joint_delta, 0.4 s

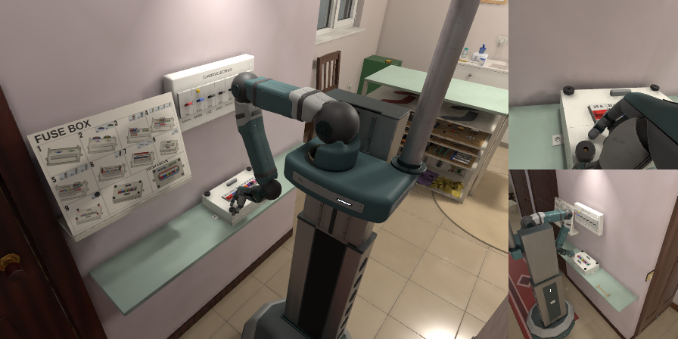R joints 94 83 125 -76 43, 52 -369 79, 40 -33 -86, -61 -79 2, 23, tips 14 21 124, 15 73 126, 7 44 71. Torso joints 888. Base. Camera 754 339 936, -63 -54 -56, -66 75 3

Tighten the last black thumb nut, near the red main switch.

R490448508600333499t501500500i500500500m500499503 B500500500
